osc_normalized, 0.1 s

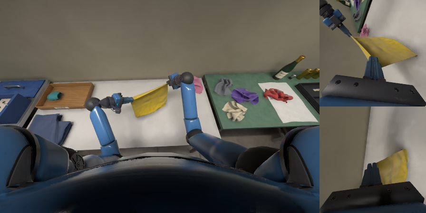R 643 -67 269, 57 35 -74, -63 -39 -67, 2. L 493 192 265, 49 -69 -54, -31 43 -84, 2. Base. Head 0 60. Camera 97 0 861, 50 0 -87, 0 -100 0

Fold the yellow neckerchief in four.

[-0.020, -0.016, 0.059, 0.000, 0.000, 0.000, 0.93, -0.018, -0.013, 0.055, -0.020, -0.012, -0.002, 0.99, 0.000, 0.000, 0.000, 0.000, 0.000]
